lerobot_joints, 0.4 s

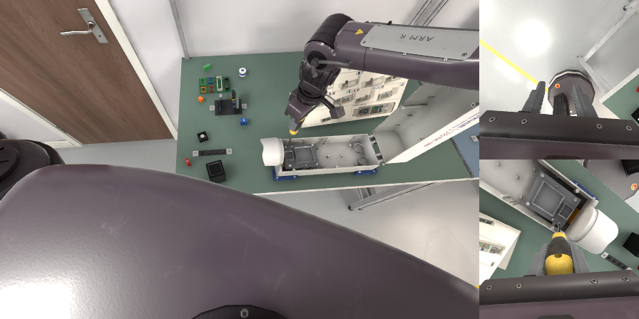R joints 99 7 -119 77 -65 14 99, 517 -19 1053, 0 0 -100, -89 46 0, 31. L joints 67 137 -101 121 -59 1 -47, 108 539 1054, -1 0 -100, 87 -50 0, 44. Torso joints 912. Base. Head 20 66. Camera 110 24 1600, 38 14 -91, 34 -94 0
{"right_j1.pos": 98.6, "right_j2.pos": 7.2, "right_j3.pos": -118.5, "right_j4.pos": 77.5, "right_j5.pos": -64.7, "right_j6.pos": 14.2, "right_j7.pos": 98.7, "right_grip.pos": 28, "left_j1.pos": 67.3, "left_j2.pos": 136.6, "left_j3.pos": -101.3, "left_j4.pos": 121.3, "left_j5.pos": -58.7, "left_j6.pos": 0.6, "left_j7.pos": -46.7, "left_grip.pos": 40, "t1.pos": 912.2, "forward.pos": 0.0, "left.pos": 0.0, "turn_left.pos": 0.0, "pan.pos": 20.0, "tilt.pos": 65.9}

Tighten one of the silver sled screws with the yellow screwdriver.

{"right_j1.pos": 104.5, "right_j2.pos": 4.0, "right_j3.pos": -127.6, "right_j4.pos": 80.0, "right_j5.pos": -56.0, "right_j6.pos": 20.1, "right_j7.pos": 53.2, "right_grip.pos": 0, "left_j1.pos": 67.3, "left_j2.pos": 136.6, "left_j3.pos": -101.3, "left_j4.pos": 121.3, "left_j5.pos": -58.6, "left_j6.pos": 0.5, "left_j7.pos": -46.7, "left_grip.pos": 40, "t1.pos": 912.6, "forward.pos": 0.1, "left.pos": -0.1, "turn_left.pos": 0.0, "pan.pos": 19.9, "tilt.pos": 65.9}
